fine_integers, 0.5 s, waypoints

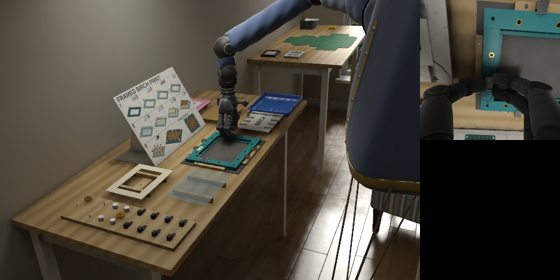R 609 -545 29, -1 0 -100, 20 98 0, 9, tips 0 -18 158, 15 13 160, -15 15 160. Base. Camera 228 1042 773, 26 -87 -43, -96 -26 -6
60860,-54535,2890,-3151,-31200,-62,915,0,-1792,15786,1517,1267,16010,-1517,1479,15999,0,0,0

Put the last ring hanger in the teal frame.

60818,-54574,1981,-3153,-31200,-61,0,0,-1433,15576,1517,1046,15921,-1517,1251,15858,1,2,-1
